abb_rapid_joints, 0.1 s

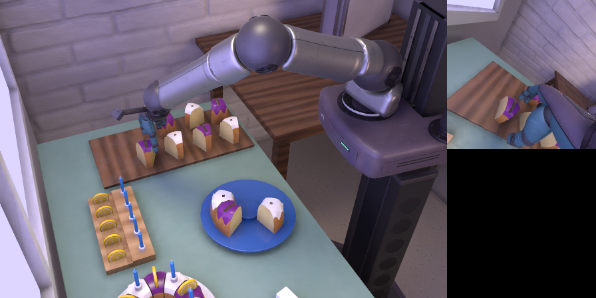R joints -15 66 -45 88 9 28 73, 565 -241 108, -1 1 -100, 8 -100 -1, 75, tips 15 2 125, 24 92 125, 6 92 125, -10 40 66, -22 39 59. Torso joints 818. Base. Camera 658 795 945, -21 -73 -65, -96 29 0
MoveAbsJ [-14.6,65.8,-45.1,88.0,8.9,27.6,72.5], vmax, fine, tool0;
g_MoveTo 74.6;
Set_thumb [14.8,2.0,124.8];
Set_index [24.0,91.7,125.3];
Set_middle [6.1,91.7,125.2];
Set_ring [-10.1,40.4,66.0];
Set_little [-21.5,39.5,59.1];
Set_torso [818.1];
Set_base [0.0,0.0,0.0];

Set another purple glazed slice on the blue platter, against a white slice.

MoveAbsJ [-11.6,69.2,-45.7,81.3,10.3,32.5,75.1], vmax, fine, tool0;
g_MoveTo 74.7;
Set_thumb [14.9,1.9,124.8];
Set_index [23.9,91.8,125.2];
Set_middle [6.0,91.9,125.2];
Set_ring [-10.2,40.4,66.0];
Set_little [-20.8,39.1,58.3];
